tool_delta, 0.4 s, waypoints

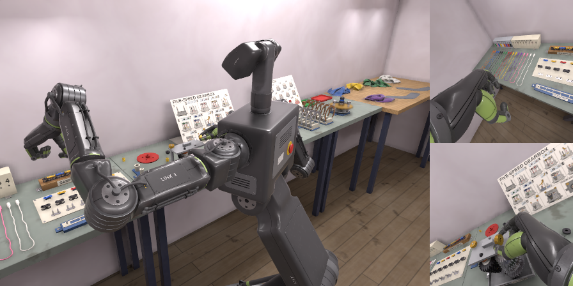R -66 589 1346, -91 37 -19, -22 -2 98, 12, tips 15 27 124, 15 64 126, 7 45 63, -10 42 56, -22 42 51. L -455 393 750, 0 98 18, 100 0 0, 23, tips 17 -20 107, 16 -73 108, 6 -44 74, -10 -40 66, -22 -39 60. Base. Camera 769, 0 42 91, 100 1 0

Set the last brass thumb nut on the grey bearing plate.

R507507500505469488488t502517495i503483495m500500500r499501499l500500500 L500500500500500500501t500500500i500500500m500500500l501500499 B500500500
